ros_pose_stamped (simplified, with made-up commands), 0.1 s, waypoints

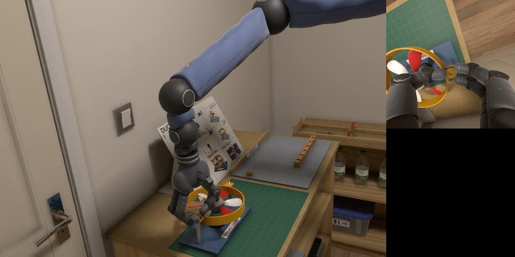R 766 31 106, -3 -5 -100, 51 86 -6, 14, tips 0 -20 158, 15 16 160, -15 18 161. Base. Camera 359 820 705, 42 -84 -35, -91 -41 -10
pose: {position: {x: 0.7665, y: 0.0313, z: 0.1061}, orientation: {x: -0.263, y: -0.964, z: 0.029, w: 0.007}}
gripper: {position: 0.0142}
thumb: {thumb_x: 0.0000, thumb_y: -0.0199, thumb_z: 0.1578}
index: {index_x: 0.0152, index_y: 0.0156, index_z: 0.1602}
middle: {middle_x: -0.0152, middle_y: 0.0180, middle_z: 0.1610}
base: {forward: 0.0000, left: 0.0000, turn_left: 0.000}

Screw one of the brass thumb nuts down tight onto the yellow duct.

pose: {position: {x: 0.7664, y: 0.0314, z: 0.1058}, orientation: {x: -0.350, y: -0.936, z: 0.029, w: 0.008}}
gripper: {position: 0.0002}
thumb: {thumb_x: 0.0000, thumb_y: -0.0069, thumb_z: 0.1511}
index: {index_x: 0.0152, index_y: 0.0043, index_z: 0.1532}
middle: {middle_x: -0.0152, middle_y: 0.0034, middle_z: 0.1530}
